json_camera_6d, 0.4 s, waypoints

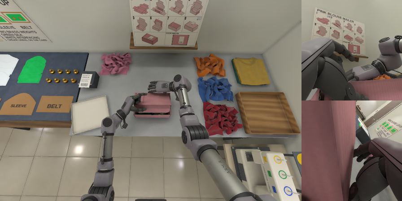R 45 -65 877, -27 10 96, -96 -10 -26, 96, tips 15 -12 123, 26 105 124, 5 107 126, -16 106 122, -40 102 103. L -39 6 722, 85 -13 50, -1 96 27, 54, tips 18 1 124, 25 -92 126, 5 -44 74, -11 -41 66, -27 -38 60. Base. Head 0 69. Camera 1654, 0 -36 -93
{"right": {"position": [0.045, -0.065, 0.877], "rotation": [-0.067, 0.990, -0.126, -0.961, -0.098, -0.260], "gripper": 0.096, "thumb": [0.015, -0.012, 0.123], "index": [0.026, 0.105, 0.124], "middle": [0.005, 0.107, 0.126], "ring": [-0.016, 0.106, 0.122], "little": [-0.040, 0.102, 0.103]}, "left": {"position": [-0.039, 0.006, 0.722], "rotation": [0.521, 0.235, -0.821, -0.014, 0.963, 0.268], "gripper": 0.054, "thumb": [0.018, 0.001, 0.124], "index": [0.025, -0.092, 0.126], "middle": [0.005, -0.044, 0.074], "ring": [-0.011, -0.041, 0.066], "little": [-0.027, -0.038, 0.060]}, "base": [0.000, 0.000, 0.000], "head": [0.000, 1.200]}

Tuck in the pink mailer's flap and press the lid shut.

{"right": {"position": [0.046, -0.064, 0.877], "rotation": [-0.065, 0.990, -0.126, -0.961, -0.096, -0.260], "gripper": 0.096, "thumb": [0.016, -0.012, 0.123], "index": [0.026, 0.105, 0.125], "middle": [0.005, 0.107, 0.126], "ring": [-0.016, 0.106, 0.122], "little": [-0.039, 0.103, 0.104]}, "left": {"position": [-0.039, 0.010, 0.732], "rotation": [0.525, 0.334, -0.783, -0.012, 0.923, 0.385], "gripper": 0.050, "thumb": [0.013, -0.002, 0.124], "index": [0.025, -0.092, 0.126], "middle": [0.005, -0.044, 0.074], "ring": [-0.011, -0.041, 0.066], "little": [-0.027, -0.037, 0.060]}, "base": [0.000, 0.000, 0.000], "head": [-0.002, 1.200]}
